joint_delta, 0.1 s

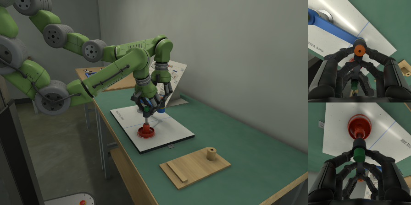R joints -6 -2 25 95 150 123 16, 532 -94 132, 28 25 -93, -66 75 0, 19, tips 19 -17 147, 18 18 147, -18 15 146, -18 -14 146. L joints -24 37 21 45 134 128 -63, 600 -35 148, 0 0 -100, 75 -66 0, 21, tips 18 19 147, 18 -18 147, -18 -9 144, -18 7 143. Torso joints 829. Base. Camera 311 -795 461, 30 88 -38, 95 -31 2

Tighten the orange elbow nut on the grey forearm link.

R502498500504502498504485t501526488i499462480m499462474r499535477 L505463556481498501194485t500494498i500510497m500501500 B500500500
